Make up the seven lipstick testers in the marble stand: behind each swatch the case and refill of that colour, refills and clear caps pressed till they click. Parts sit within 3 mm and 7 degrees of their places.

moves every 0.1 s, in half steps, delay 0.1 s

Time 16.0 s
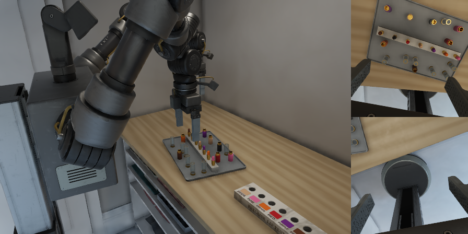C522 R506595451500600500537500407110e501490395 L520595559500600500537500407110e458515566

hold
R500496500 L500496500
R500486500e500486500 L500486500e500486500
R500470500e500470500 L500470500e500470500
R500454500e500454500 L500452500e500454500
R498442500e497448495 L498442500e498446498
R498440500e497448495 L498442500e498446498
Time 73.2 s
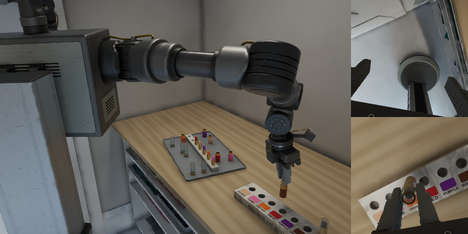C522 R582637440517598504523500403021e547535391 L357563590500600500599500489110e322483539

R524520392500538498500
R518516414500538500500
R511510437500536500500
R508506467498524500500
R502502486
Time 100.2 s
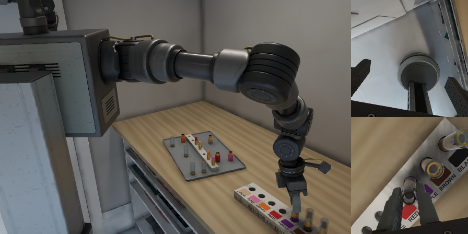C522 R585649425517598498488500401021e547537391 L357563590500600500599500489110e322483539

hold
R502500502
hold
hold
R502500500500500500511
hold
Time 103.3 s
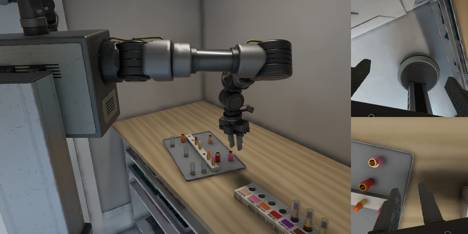C522 R554641509513599512569500427027e567543452 L357563590500600500599500489110e322483539

R435520602500464500500
R432520597500466500500
R430518597502466500500
R428518597502466500500
R428516597500466500500
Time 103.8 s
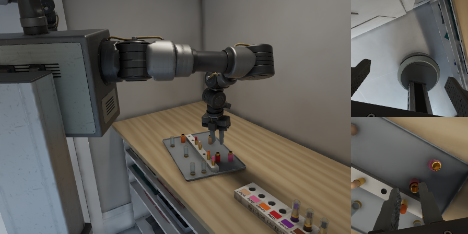C522 R538646532509599515586500450027e562549477 L357563590500600500599500489110e322483539

R426514594500466500500
R429510587500466500500
R440506574500466500500
R453502559502466500500e468500553
R471500535502472500500
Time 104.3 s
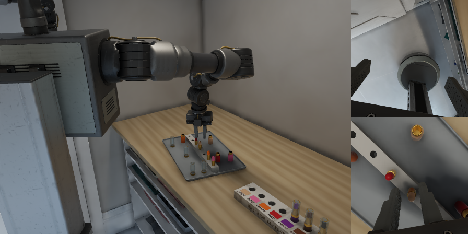C522 R522649553504599516597500475027e552554498 L357563590500600500599500489110e322483539

R485500516
R497500504500494500500
hold
hold
R501510506
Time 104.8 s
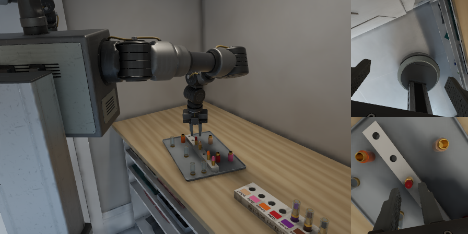C522 R518649558502598517599500488027e550554502 L357563590500600500599500489110e322483539

R500522510
R501536508
R501542504
R500536500
R500528500
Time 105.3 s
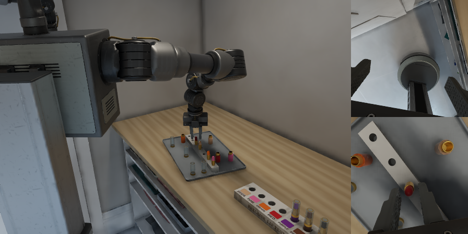C522 R519655560502599517599500488027e548557504 L357563590500600500599500489110e322483539

R500516500
R500508500
hold
hold
R500500500500500500473
hold
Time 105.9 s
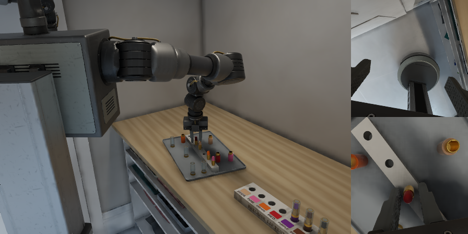C522 R519659560502599517599500488027e547559504 L357563590500600500599500489110e322483539

hold
hold
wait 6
R498500498
hold
hold
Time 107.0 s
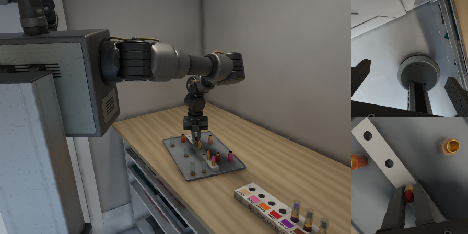C522 R519659560502599517599500488014e547559504 L357563590500600500599500489110e322483539

hold
R500474500
R500446498500502500500
R506410491500506500500
R514396476500512500500e529440475
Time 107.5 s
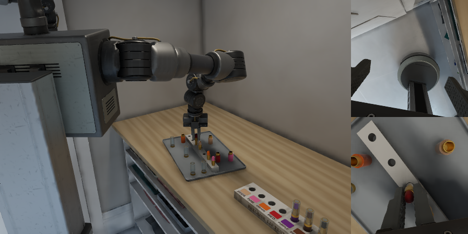C522 R519653559502598517599500487014e548557503 L357563590500600500599500489110e322483539

R532408449500514500500
R549438421498516500500
R563478402498516500500
R567508398500516500500
R565530400500516500500
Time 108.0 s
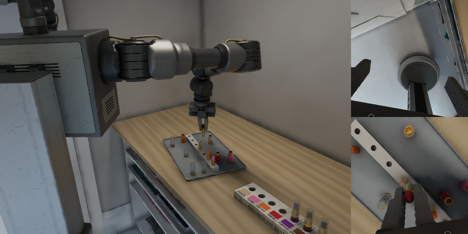C522 R528638544504598517597500476014e558547490 L357563590500600500599500489110e322483539

R557536411500516500500
R545532429500516500500
R532524449500516500500
R517514473
hold
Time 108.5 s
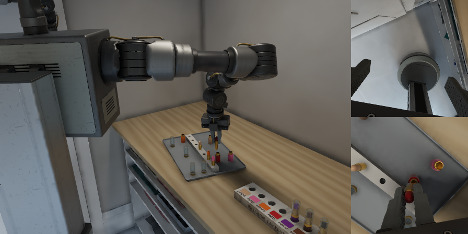C522 R539645527506598516593500464014e564548471 L357563590500600500599500489110e322483539

hold
hold
hold
R500504502
R502510502
R502518502
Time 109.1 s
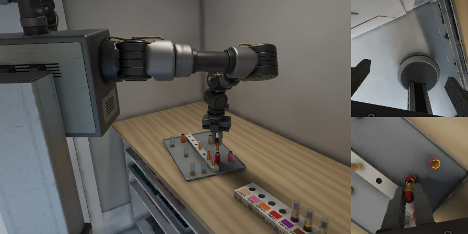C522 R540645526507598516593500463014e564548470 L357563590500600500599500489110e322483539

R500520500
R500526500
R500530500
R500530498
R498526498
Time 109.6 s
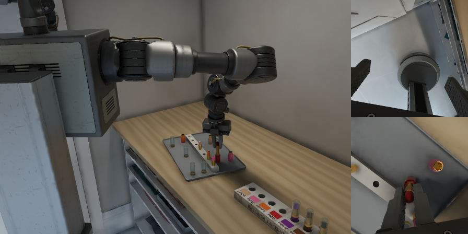C522 R540651527507598516593500463014e564550471 L357563590500600500599500489110e322483539

R500524500
R500524500
R500522498
R500526498e496506511
R502526500
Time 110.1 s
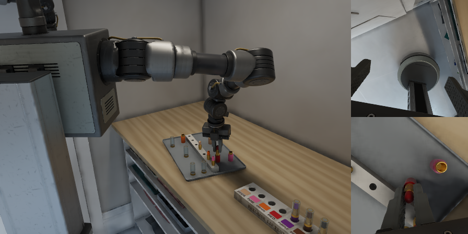C522 R540655527507598517593500463014e563552472 L357562590500600500599500489110e322483539

R502524498
R502514498
R502502498
R502486498
R502474498
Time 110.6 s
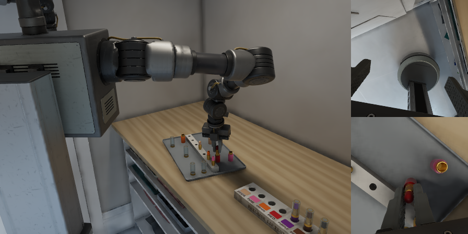C522 R540655527507598517593500463014e563551473 L357563590500600500599500489110e322483539

R500474500
hold
hold
R500500500
hold
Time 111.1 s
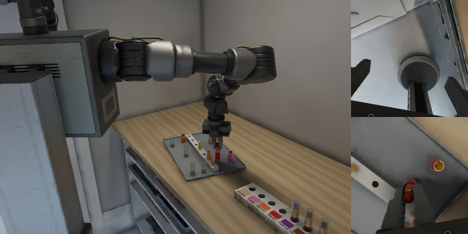C522 R540651527507598516593500463014e564550472 L357562590500600500599500489110e322483539

hold
hold
hold
R498512500
R500524500
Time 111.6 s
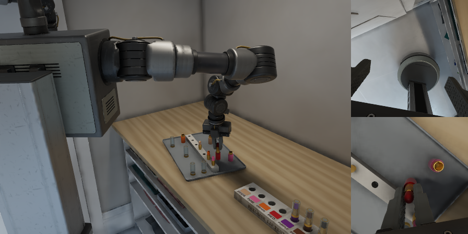C522 R540651527507598516593500463014e564550472 L357563590500600500599500489110e322483539

R500526500
R500516500500500500512
hold
hold
hold
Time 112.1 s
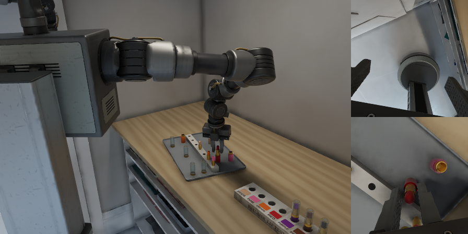C522 R540655527507598516593500463026e563552473 L357563590500600500599500489110e322483539

R500496500
R498478498
R495454495500500500509
R480430484
R463424469500496500500
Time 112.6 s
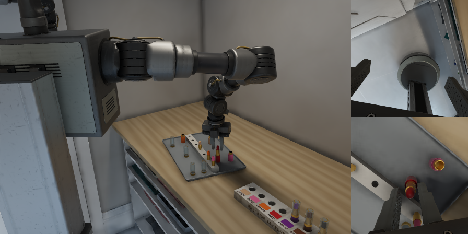C522 R539650526507598516593500463028e564550471 L357563590500600500599500489110e322483539

R441442453
R428472440500494500500
R419506432498494500500
R419524432498494502500
R424534437500494502500e489524528
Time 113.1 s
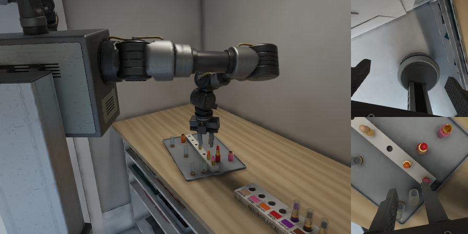C522 R525642514506598517594500467035e565548468 L357563590500600500599500489110e322483539

R431536443500494502500
R445530454500494500500
R459524466
R477514482
R491506492
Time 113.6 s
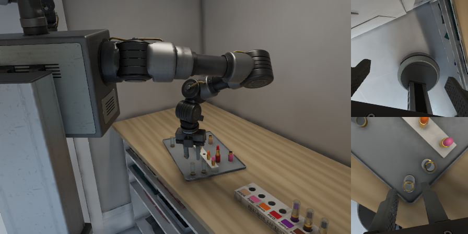C522 R511649503505598517595500470035e562554475 L357563590500600500599500489110e322483539

hold
hold
hold
R501512504500498500500
R504526509
R504542509
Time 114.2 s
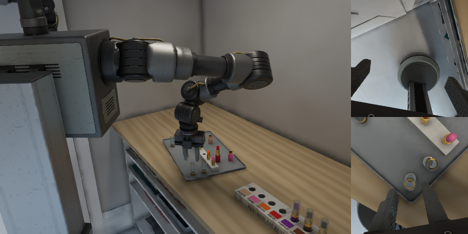C522 R511650503505598517596500471035e562555476 L357563590500600500599500489110e322483539

R503548505
R500542500
R500530498
R498518500
R498510500
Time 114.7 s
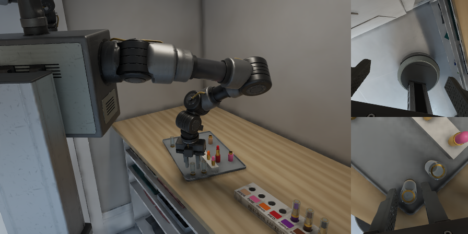C522 R511659504505599516596500471035e561560475 L357563590500600500599500489110e322483539

hold
R500502500
hold
R500500500500500500466
hold
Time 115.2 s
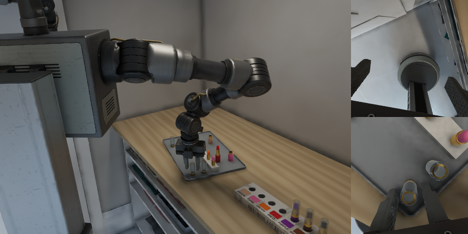C522 R511660504505598517596500471035e561561475 L357563590500600500599500489110e322483539

hold
hold
hold
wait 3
R502478500
R504452501
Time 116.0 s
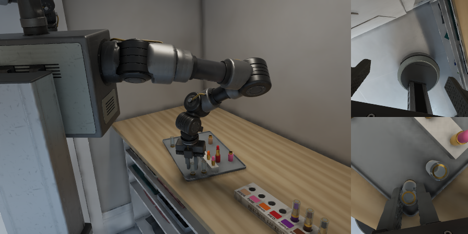C522 R511660504505598517596500471021e561561475 L357563590500600500599500489110e322483539

R513422508
R523408518
R543412534
R562428550
R578454561
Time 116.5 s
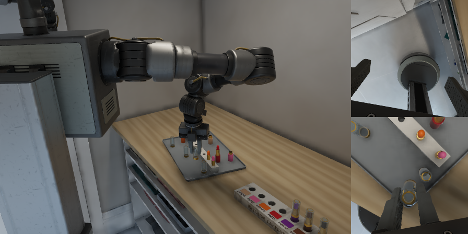C522 R516642508505598517596500471021e564551472 L357563590500600500599500489110e322483539

R584474566
R586490566
R578498563e503486496
R564502550
R544502536
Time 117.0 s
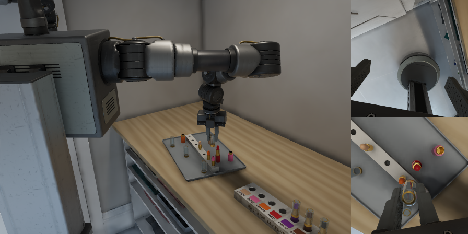C522 R535638523505599516596500471021e565545467 L358563590500600500599500489110e322483539

R525502519
hold
hold
hold
R498510498
R498524498
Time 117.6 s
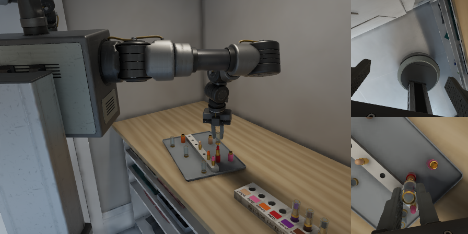C522 R540638526505598517596500471021e565545467 L357563590500600500599500489110e322483539

R498536498
R500540500
R500542500
R500542500
R500536500
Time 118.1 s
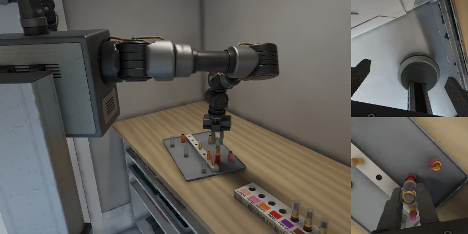C522 R540646526505599516596500471021e565548469 L357563590500600500599500489110e322483539

R500530500
R500526500
R500526498
R500526498
R500530498
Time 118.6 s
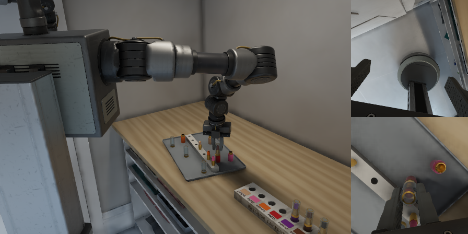C522 R540652526505598517596500471021e564550471 L357562590500600500599500489110e322483539

hold
hold
R502516498
R502502498
R502488498
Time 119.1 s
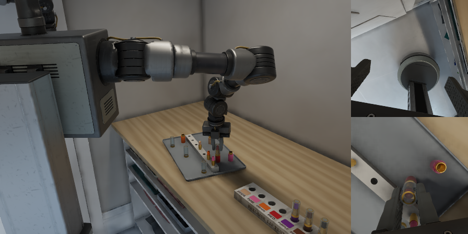C522 R540652526506598518596499471021e564551471 L357563590500600500599500489110e322483539

R500476498
R498474500
hold
R498494500
hold
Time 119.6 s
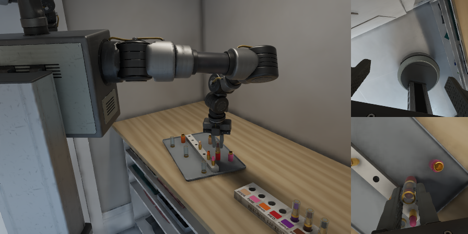C522 R540649526505598517596500471021e564549470 L357562590500600500599500489110e322483539

hold
hold
hold
hold
R512492480
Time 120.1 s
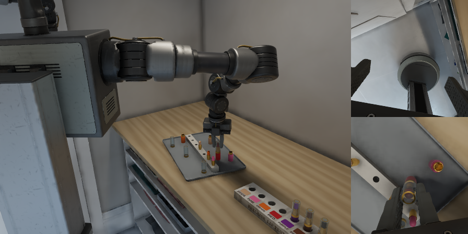C522 R540649526505598517596500471021e564549469 L358563590500600500599500489110e322483539

R530488459
R551484430500498500500
R563484410
R568486394500496500500
R566488392
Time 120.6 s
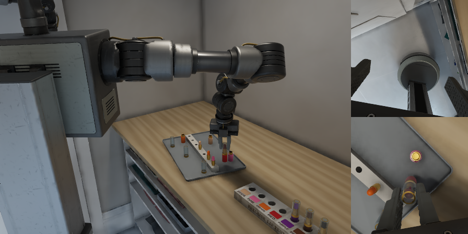C522 R548646515505598517596500472021e567545456 L357563590500600500599500489110e322483539

R564490392
R562490393500498500500
R559492389e483464393
R553492386500496500500e476468394
R547492385
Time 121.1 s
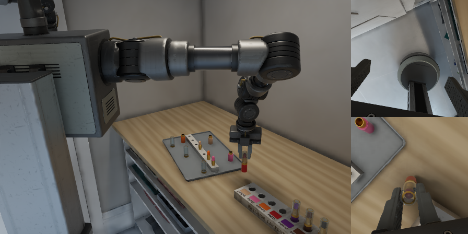C522 R562644490505599517597500474021e565536431 L357563590500600500599500489110e322483539

R544492382
R540494379500498500500
R534494380
R530494379500496500500
R528496377e461474434
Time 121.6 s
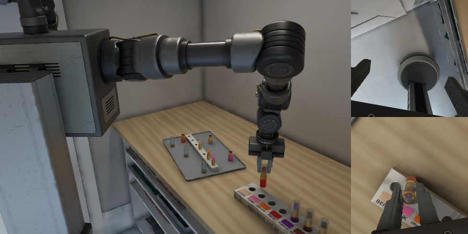C522 R572642463504598517597500476021e558528410 L357563590500600500599500489110e322483539

R523496382500496500500e462480440
R520498392e465484447
R516498411498498500500e472484462
R511498437498498500500
R506500467
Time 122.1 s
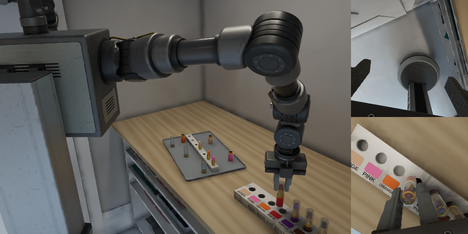C522 R578641437504598517598500478021e549523397 L357562590500600500599500489110e322483539

R502498488
R500500498
hold
hold
R502504513
R504510523
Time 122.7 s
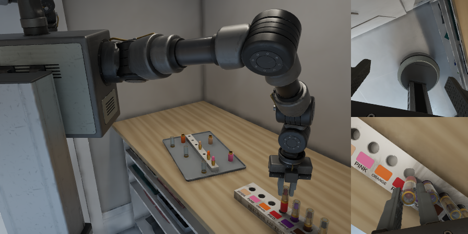C522 R579641432504599516598500479021e548522395 L357563590500600500599500489110e322483539

R504514523
R502514511
R500514500
R498516498
R498522500
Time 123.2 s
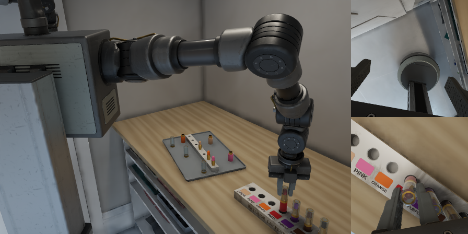C522 R579644435504599516598500479021e550525398 L358563590500600500599500489110e322483539

R500524502
R500522500
R500516500
R500508500
hold
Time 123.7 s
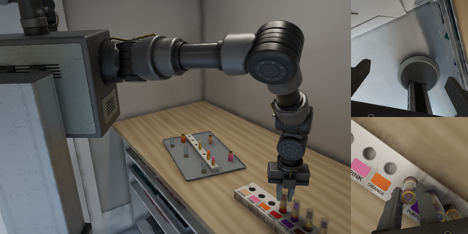C522 R579649435504599516598500479021e552528399 L358563590500600500599500489110e322483539

hold
hold
hold
hold
R500500500500500500511
